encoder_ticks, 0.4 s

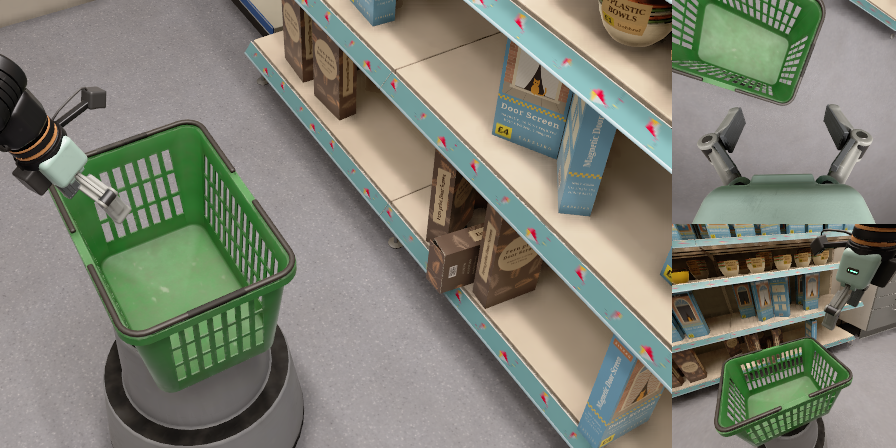R joints 49 1 107 14 -92 110, 312 -270 687, 36 -4 -93, 37 -91 18, 96. Torso joints 317. Base. Camera 192 -1140 1525, 33 59 -73, 87 -49 -1
2601,2064,3260,2206,1004,3300,96,317,0,0,2048

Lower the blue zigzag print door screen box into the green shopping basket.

2640,2005,3245,2306,1110,2864,96,317,0,0,2048
